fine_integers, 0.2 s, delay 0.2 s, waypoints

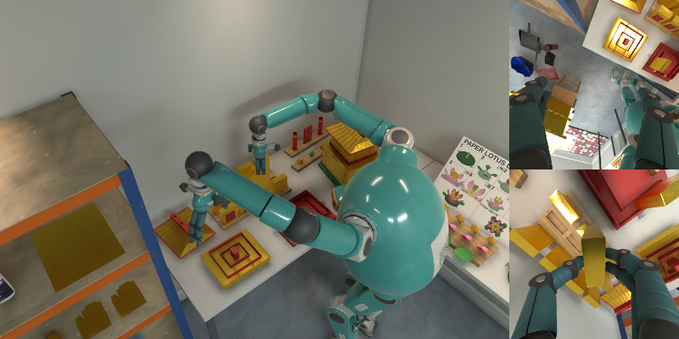R 544 -43 974, -1 1 -100, -55 84 1, 25, tips 0 -21 145, 12 21 146, -12 21 146. L 389 468 1274, 0 0 -100, 0 -100 0, 126, tips 0 75 145, 12 -74 147, -12 -74 147. Base. Camera -178 1034 2268, 40 -58 -71, -85 -53 -5
54352,-4331,97434,8957,-30054,-199,2471,0,-2074,14518,1151,2112,14628,-1151,2102,14639,38903,46828,127430,31416,21,-26,12610,0,7513,14545,1152,-7404,14655,-1152,-7405,14655,0,0,0

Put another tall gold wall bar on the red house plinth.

51105,-2431,97713,4450,-31111,-301,991,0,-1234,14239,1152,1437,14441,-1151,1420,14451,38853,46807,127441,31410,20,7,12610,0,7513,14545,1151,-7404,14655,-1151,-7405,14655,-8,11,1
